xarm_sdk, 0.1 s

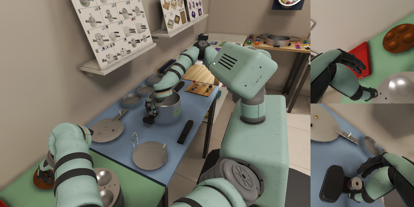R 528 -123 120, 0 0 -100, 88 -47 0, 37, tips 12 15 105, 20 64 105, 5 64 105. L 539 388 216, 0 0 -100, -91 -42 0, 44, tips 12 -11 105, 17 -67 105, 3 -68 105. Base. Camera 115 512 685, 43 -71 -56, -87 -49 -5
right.set_servo_cartesian([527.6, -123.2, 119.9, -179.9, 0.3, 62.0])
right.set_gripper_position(387)
right.move_thumb(12.2, 14.7, 104.7)
right.move_index(20.4, 63.9, 105.5)
right.move_middle(5.4, 64.1, 105.4)
left.set_servo_cartesian([538.9, 388.2, 216.4, -179.8, 0.0, -65.1])
left.set_gripper_position(464)
left.move_thumb(12.1, -10.8, 104.8)
left.move_index(17.5, -67.3, 105.3)
left.move_middle(3.2, -67.5, 105.3)
base.move(0.0, 0.0, 0.0)

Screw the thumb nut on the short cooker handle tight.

right.set_servo_cartesian([526.6, -123.5, 114.1, -179.6, 0.0, 81.8])
right.set_gripper_position(308)
right.move_thumb(12.2, 20.7, 104.7)
right.move_index(20.4, 59.4, 105.5)
right.move_middle(5.4, 60.1, 105.4)
left.set_servo_cartesian([538.9, 388.4, 216.2, -179.7, 0.1, -65.0])
left.set_gripper_position(463)
left.move_thumb(12.2, -10.9, 104.8)
left.move_index(17.4, -66.6, 105.3)
left.move_middle(3.2, -67.6, 105.3)
base.move(-0.1, 0.0, 0.0)
